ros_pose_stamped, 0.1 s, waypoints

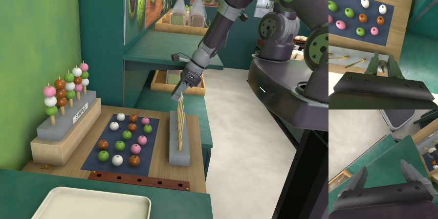R 219 -405 259, 0 0 -100, 43 90 0, 94. L 389 -184 87, 45 3 -89, 5 -100 -1, 28. Base. Camera 393 740 450, 3 -91 -42, -99 -8 9
right_pose: {position: {x: 0.2188, y: -0.4047, z: 0.2589}, orientation: {x: 0.222, y: 0.975, z: 0.001, w: 0.002}}
right_gripper: {position: 0.0940}
left_pose: {position: {x: 0.3888, y: -0.1841, z: 0.0868}, orientation: {x: -0.972, y: -0.025, z: -0.233, w: 0.010}}
left_gripper: {position: 0.0279}
base: {forward: 0.0000, left: 0.0000, turn_left: 0.000}

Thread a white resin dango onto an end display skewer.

right_pose: {position: {x: 0.2190, y: -0.4046, z: 0.2589}, orientation: {x: 0.222, y: 0.975, z: 0.001, w: 0.002}}
left_pose: {position: {x: 0.3887, y: -0.1834, z: 0.0617}, orientation: {x: -0.972, y: -0.025, z: -0.233, w: 0.008}}
left_gripper: {position: 0.0004}
